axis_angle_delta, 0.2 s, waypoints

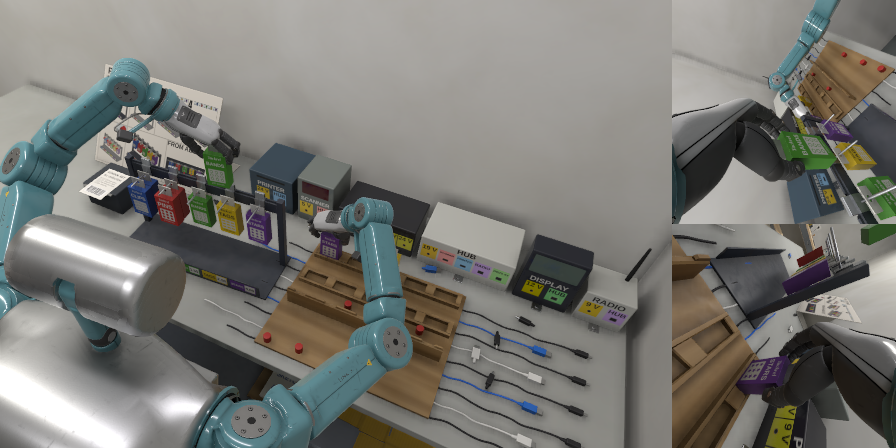R 673 -113 87, 39 7 -92, -3 100 6, 56, tips 15 11 124, 21 82 126, 4 82 125. L 557 115 337, 40 0 -92, -15 99 -6, 48, tips 16 -15 124, 21 -77 125, 4 -78 125. Base. Camera -99 -433 948, 67 27 -70, 41 -91 5

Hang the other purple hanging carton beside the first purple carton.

right position: 0.0 0.1 0.0; gripper: 4.5; thumb: 0.0 0.6 0.0; index: 0.0 -0.5 0.0; middle: 0.0 -0.5 0.0
left position: -0.1 0.0 0.0; rotation: -0.16 0.22 0.96 0.8; gripper: 3.3; thumb: -0.1 -0.8 -0.1; index: 0.0 0.5 0.0; middle: 0.0 0.3 -0.1
base: 0.0 -0.1 0.0
